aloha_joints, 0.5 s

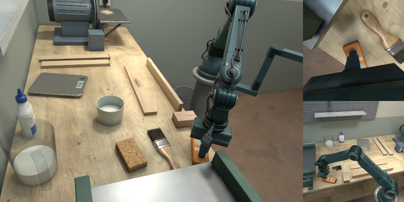R joints -11 46 85 0 49 0, 528 105 41, 0 0 -100, 19 -98 0, 0. Camera 1043 102 554, -76 -29 -58, -44 89 12
[-0.198, 0.801, 1.490, 0.004, 0.848, 0.000, 0.00]

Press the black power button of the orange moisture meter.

[-0.198, 0.804, 1.490, 0.003, 0.847, 0.000, 0.00]
